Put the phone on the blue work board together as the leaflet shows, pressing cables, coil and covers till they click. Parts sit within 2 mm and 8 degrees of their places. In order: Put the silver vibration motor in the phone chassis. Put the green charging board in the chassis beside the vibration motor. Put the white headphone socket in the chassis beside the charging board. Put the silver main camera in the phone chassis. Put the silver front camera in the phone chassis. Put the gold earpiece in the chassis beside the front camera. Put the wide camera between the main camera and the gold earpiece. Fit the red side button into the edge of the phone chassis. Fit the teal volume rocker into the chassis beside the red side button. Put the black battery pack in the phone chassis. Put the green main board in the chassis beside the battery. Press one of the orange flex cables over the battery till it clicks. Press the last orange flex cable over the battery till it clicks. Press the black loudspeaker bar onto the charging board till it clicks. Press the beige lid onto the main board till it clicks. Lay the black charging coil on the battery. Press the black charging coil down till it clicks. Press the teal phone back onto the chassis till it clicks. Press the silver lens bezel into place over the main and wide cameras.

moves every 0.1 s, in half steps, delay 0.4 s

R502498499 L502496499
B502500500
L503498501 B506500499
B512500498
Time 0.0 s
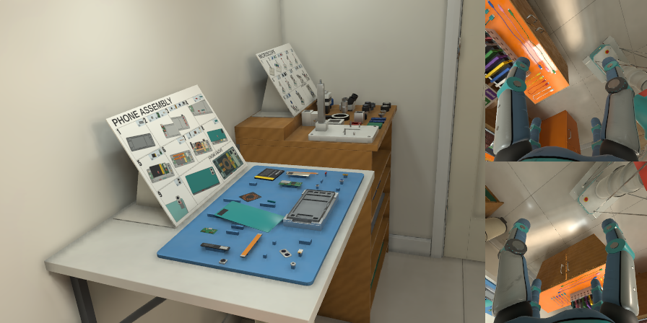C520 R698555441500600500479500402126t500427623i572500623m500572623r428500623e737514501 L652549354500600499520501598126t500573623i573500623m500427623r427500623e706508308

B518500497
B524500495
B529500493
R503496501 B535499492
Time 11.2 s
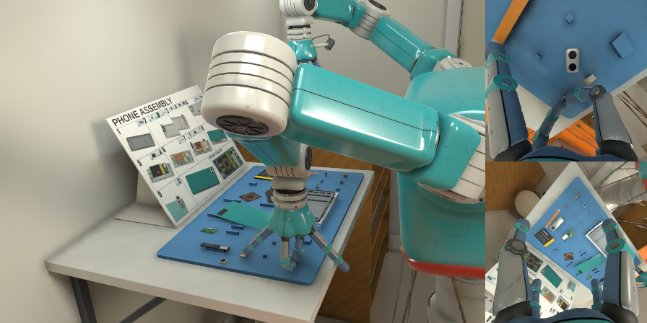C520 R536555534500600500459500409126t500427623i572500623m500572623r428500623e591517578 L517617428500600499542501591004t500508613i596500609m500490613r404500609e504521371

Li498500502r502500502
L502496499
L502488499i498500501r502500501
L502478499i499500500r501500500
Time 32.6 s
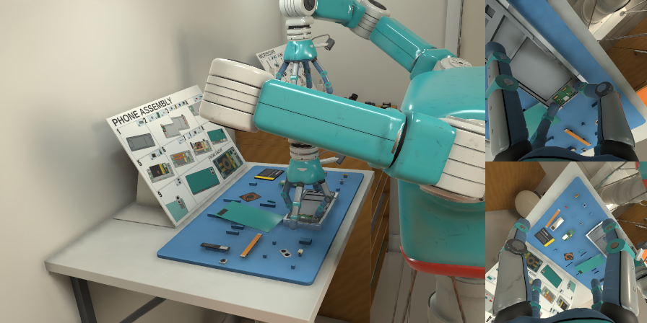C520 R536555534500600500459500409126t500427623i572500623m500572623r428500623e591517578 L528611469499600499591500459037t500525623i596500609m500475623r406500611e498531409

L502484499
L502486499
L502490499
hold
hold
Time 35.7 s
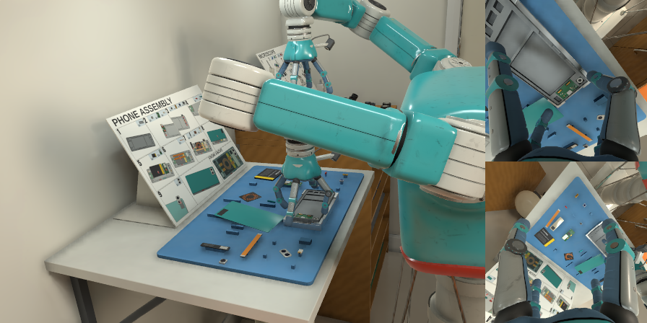C520 R536555534500600500459500409126t500427623i572500623m500572623r428500623e591517578 L526609470499600499591500459070t500547623i596500609m500463618r406500610e498530409

L503498501t500490495m500505498
Lt500490499i498500502m500515493r501500500
Lt500503503i500500499m500500501r498500498
Lt500502498m500497502
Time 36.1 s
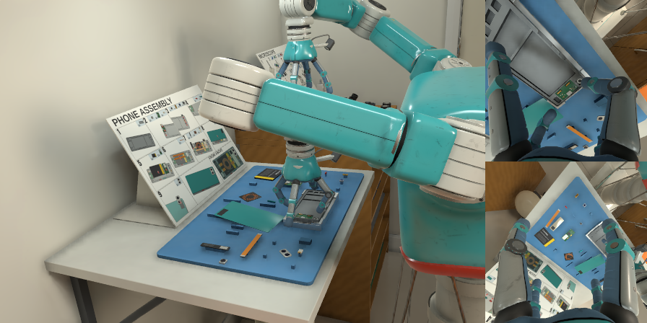C520 R536555534500600500459500409126t500427623i572500623m500572623r428500623e591517578 L526609470499600499591500459052t500535617i596500609m500470611r406500610e499530409

Lt500501497i501500499m500496502
Lt500499497m500496501
Li502500498
Lt500500499i503500497r497500497
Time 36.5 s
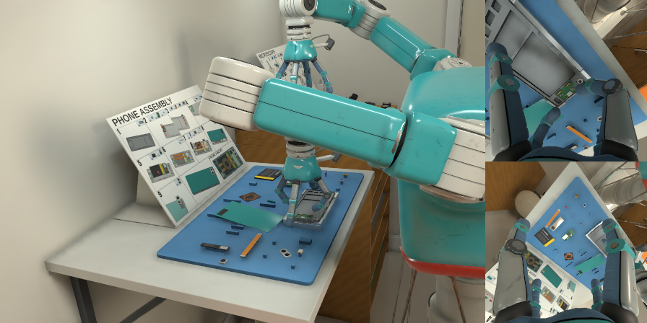C520 R536555534500600500459500409126t500427623i572500623m500572623r428500623e591517578 L526610470499600499591500459041t500530615i594500610m500476610r407500611e499530409

hold
Lm500499500
hold
L502504499
L502510499
L502512499
L500510500
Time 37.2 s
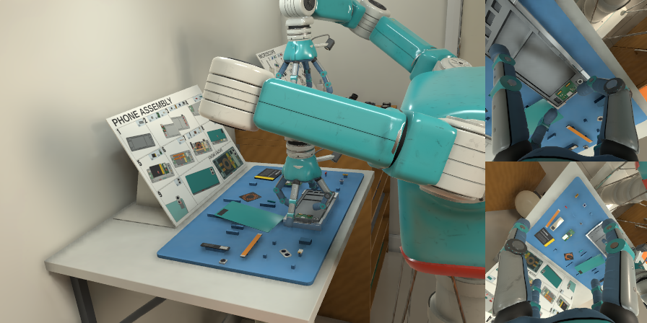C520 R536555534500600500459500409126t500427623i572500623m500572623r428500623e591517578 L526609470499600499591500459044t500529611i594500611m500472611r406500611e499530409

L500508500
L502506499
hold
hold
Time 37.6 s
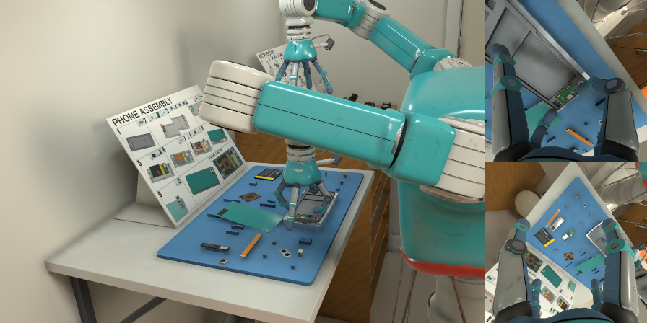C520 R536555534500600500459500409126t500427623i572500623m500572623r428500623e591517578 L526612470499600499591500459044t500529611i594500611m500471611r406500611e498532409

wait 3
L500498500
hold
L500498500
L500498500
hold
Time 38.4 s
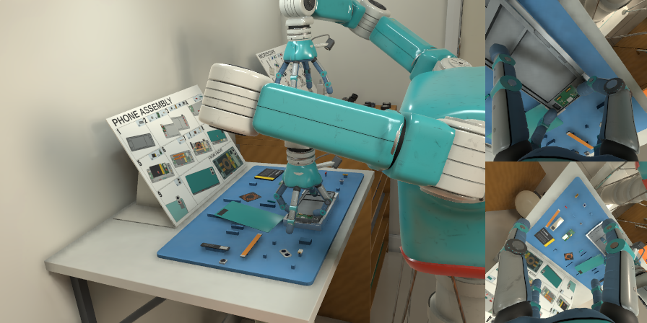C520 R536555534500600500459500409126t500427623i572500623m500572623r428500623e591517578 L526613470499600499591500459044t500529611i594500611m500471611r406500611e498533410

hold
L502500499
L502502499
L502502499
L503500498
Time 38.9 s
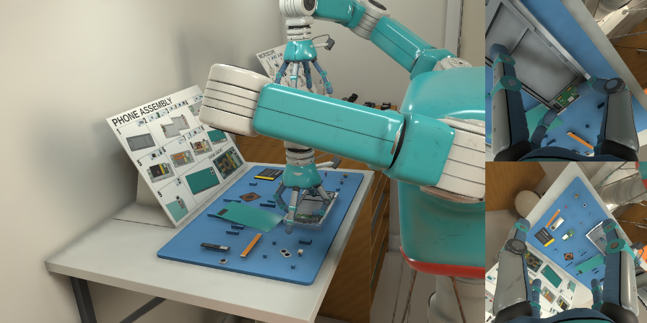C520 R536555534500600500459500409126t500427623i572500623m500572623r428500623e591517578 L526613470499600499591500459044t500529611i594500611m500471611r406500611e498533410

L506498498
L508498497
L509498496
L509498496
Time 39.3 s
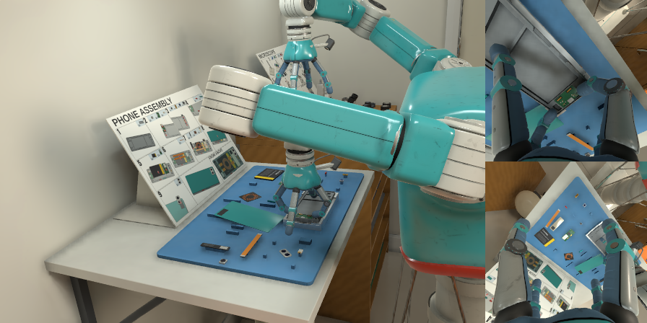C520 R536555534500600500459500409126t500427623i572500623m500572623r428500623e591517578 L526614470499600499591500459044t500529611i594500611m500471611r406500611e498533410

L506496498
hold
L500494500
L500492500
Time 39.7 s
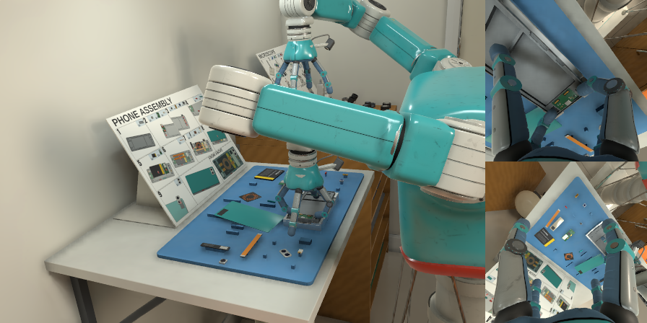C520 R536555534500600500459500409126t500427623i572500623m500572623r428500623e591517578 L527614469499600499591500459044t500529611i594500611m500471611r406500611e498533410

hold
hold
hold
L497498499t500494500m500505500
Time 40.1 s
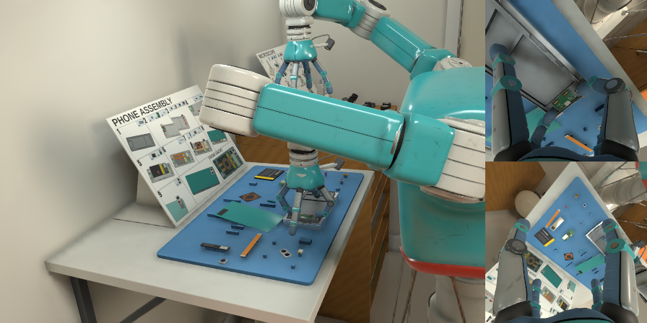C520 R536555534500600500459500409126t500427623i572500623m500572623r428500623e591517578 L528614469499600499591500459044t500529611i594500611m500471611r406500611e498533410

L494498502
L492498503t500494500m500505500
L494498502t500496500m500505500
L497498502t500497500m500505500
Lt500502500m500501500
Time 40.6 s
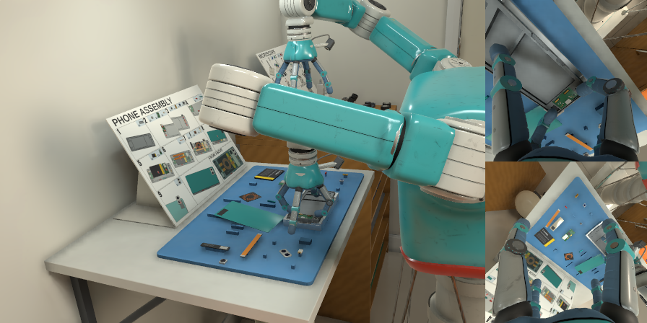C520 R536555534500600500459500409126t500427623i572500623m500572623r428500623e591517578 L527614469499600499591500459040t500526611i594500611m500473611r406500611e498533410

Lt500500499i501500499m500503498r499500499
Lt500499500i503500497m500501500r497500497
Lt500498500i502500498m500503499r498500498
Li501500499m500503499r499500499
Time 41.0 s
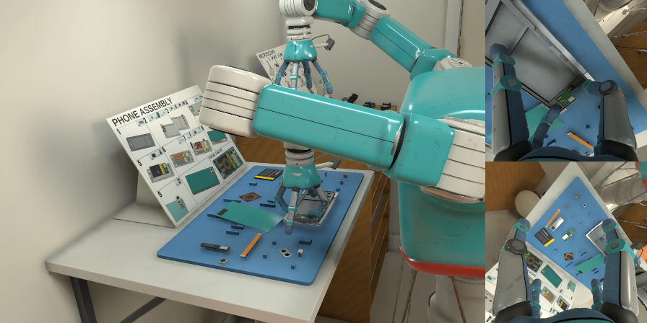C520 R536555534500600500459500409126t500427623i572500623m500572623r428500623e591517578 L526614470499600499591500459029t500521611i594500611m500479611r406500611e498533410

Lt500501500i503500497m500500501r497500497
Lt500498499i502500498m500502499r497500498
Lt500501500i504500496m500499501r496500496
Lt500499501i503500497r497500497
Lr497500498
hold
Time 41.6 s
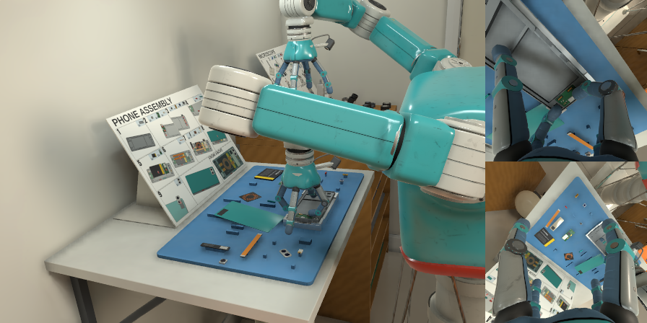C520 R536555534500600500459500409126t500427623i572500623m500572623r428500623e591517578 L526614470499600499591500459026t500521611i592500612m500481610r408500612e498533410

hold
L500500500
L500502500r499500499
L500504500
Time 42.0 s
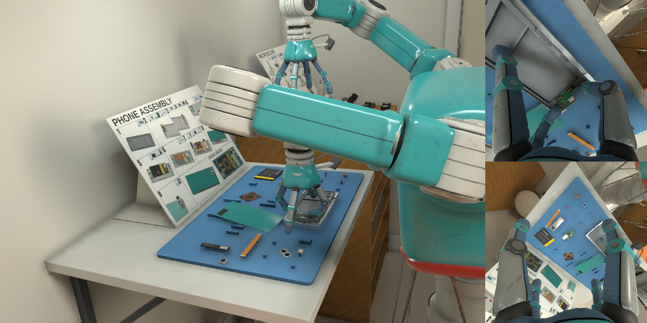C520 R536555534500600500459500409126t500427623i572500623m500572623r428500623e591517578 L526614470499600499591500459026t500520611i592500612m500481611r403500608e498533410

L502502499
L502500499
hold
Li504500496
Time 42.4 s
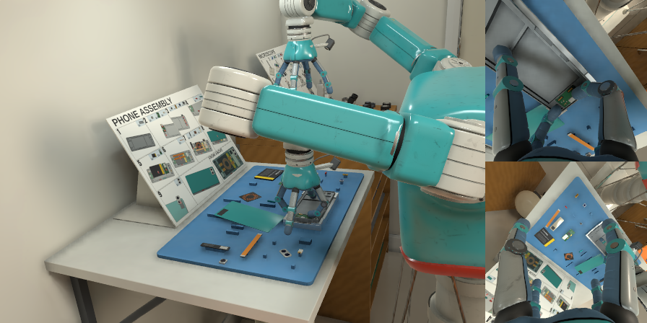C520 R536555534500600500459500409126t500427623i572500623m500572623r428500623e591517578 L525615470499600499591500459026t500520612i592500612m500481611r405500610e498534410

Li505500496
hold
Li505500495
L503498498i503500497
L505496497
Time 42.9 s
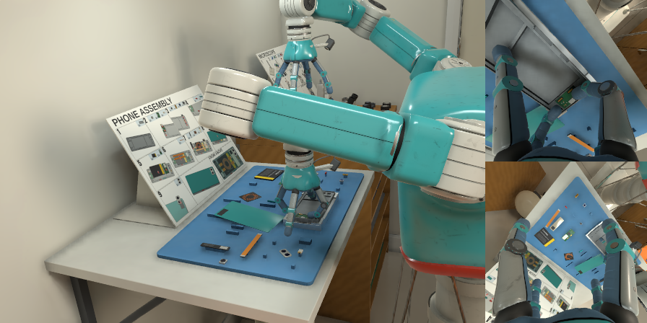C520 R536555534500600500459500409126t500427623i572500623m500572623r428500623e591517578 L525615470499600499591500459026t500520612i592500612m500481611r405500610e498534410

L506496498
L506496498i503500497
hold
L502498499
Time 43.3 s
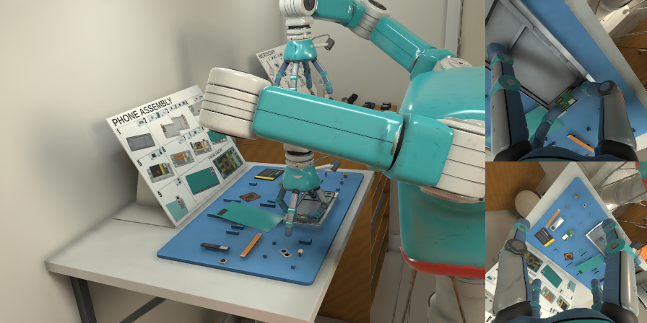C520 R536555534500600500459500409126t500427623i572500623m500572623r428500623e591517578 L526615470499600499591500459025t500520611i595500610m500481611r405500610e498534410

L502498499
L502496499e503492501
L500494500
L500490500
L500488500
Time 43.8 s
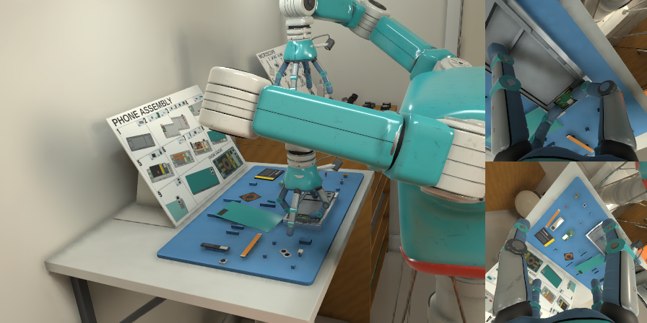C520 R536555534500600500459500409126t500427623i572500623m500572623r428500623e591517578 L526615470499600499591500458025t500520611i595500610m500481611r405500610e498534410

hold
hold
L502498499
hold
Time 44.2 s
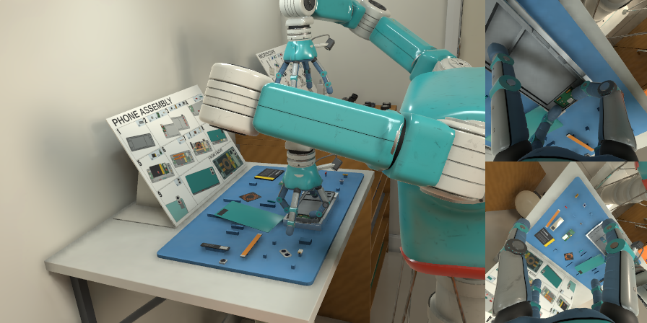C520 R536555534500600500459500409126t500427623i572500623m500572623r428500623e591517578 L526614470499600499591500459025t500520611i595500610m500481611r405500610e498533410

L502496499t500496500i502500498m500504501r499500499
L500486493t500497498i501500499m500504498
L498478482t500491494i499500500m500513492r501500501
L495478456t500498499i502500498m500503498r499500499
L487482427t500494497i501500499m500510495r501500500
L483490406t500502503i504500496m500496504r498500498
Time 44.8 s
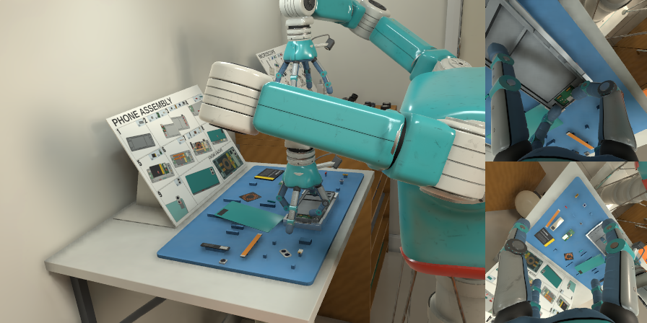C520 R536555534500600500459500409126t500427623i572500623m500572623r428500623e591517578 L526613470499600499591500459025t500519611i595500610m500481611r405500610e498532410

L482498397t500499500i503500498m500503500r499500499e500490395
L484504407t500503503i503500497m500494504r497500497
L487508427i503500497r497500497
L492516452
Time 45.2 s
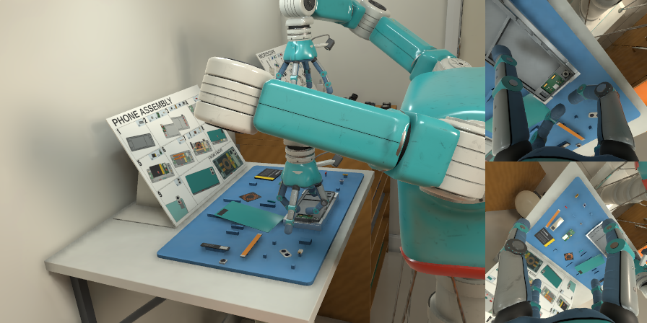C520 R536555534500600500459500409126t500427623i572500623m500572623r428500623e591517578 L525609461499600499591500459011t500513609i592500612m500489607r406500611e497529400

L498518475i502500498r498500498
L501516490m500499501
L501510497r496500496
L500506500
